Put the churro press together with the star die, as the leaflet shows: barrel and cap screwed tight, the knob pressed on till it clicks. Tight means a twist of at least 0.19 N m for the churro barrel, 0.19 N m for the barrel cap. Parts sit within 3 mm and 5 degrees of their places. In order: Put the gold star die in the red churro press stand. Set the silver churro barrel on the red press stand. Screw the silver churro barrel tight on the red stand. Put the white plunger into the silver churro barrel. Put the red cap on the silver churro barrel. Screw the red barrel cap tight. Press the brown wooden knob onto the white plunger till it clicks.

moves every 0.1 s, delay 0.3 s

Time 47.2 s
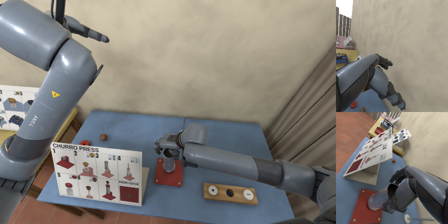C547 R499654332501600501405500531061t517507623i527585625m506586624r487541566e600593284 L445539363533550580589513455096t517513622i529394624m506393625r482393621e407590281

R500498498499446501500
R500499498498443501500
R501499498498442500500
R501498498499441500500
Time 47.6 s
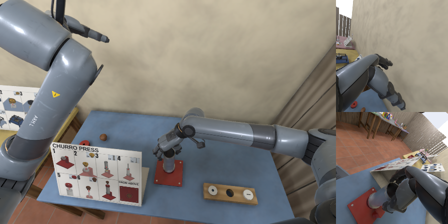C547 R500654332500600501410501456060t517508623i527585625m506585624r487541566e593583300 L445539363533551580589513455096t517513622i529394624m506393625r482393621e407590281

R502499499499441499500
R502499500500441499500
R501499500500452499500
R500498500500474499500e480494508
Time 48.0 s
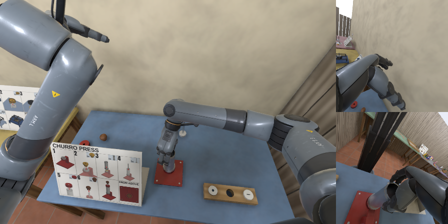C547 R501654331499600500484500401060t517508623i527585625m506585624r487541566e575582310 L445539363533551580589513455096t517513622i529394624m506393625r482393621e407590281

R501499500
hold
hold
hold
